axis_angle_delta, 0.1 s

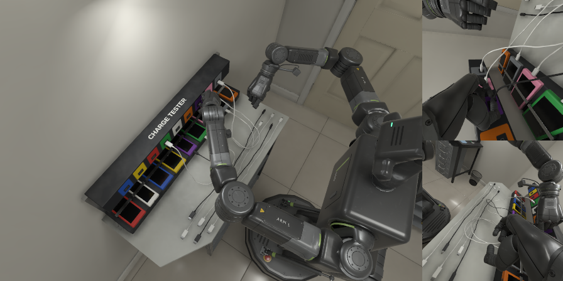R 443 -261 162, 0 1 -100, 12 99 1, 11, tips 18 28 107, 18 65 108, 6 43 74, -10 40 66, -21 40 59. L 646 -125 186, 69 -9 -71, 14 99 1, 4, tips 19 -34 106, 18 -60 108, 7 -45 62, -10 -43 56, -22 -41 51. Base. Camera 318 418 1049, 23 -42 -88, -89 -46 -1

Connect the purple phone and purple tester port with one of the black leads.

right position: 0.0 0.0 0.0; rotation: 0.08 1.00 -0.04 0.1; gripper: 1.1; thumb: 0.0 0.0 0.0; index: 0.0 0.1 0.0; middle: 0.0 0.1 -0.1; ring: 0.0 0.0 0.0; little: 0.0 0.0 0.0
left position: 0.6 0.1 -0.1; rotation: -0.32 -0.77 -0.55 0.1; gripper: 0.0; thumb: 0.1 -2.2 -1.4; index: 0.4 2.0 -1.3; middle: 0.0 0.1 0.1; ring: 0.0 0.0 0.0; little: 0.1 0.0 0.1
base: 0.0 0.0 0.0
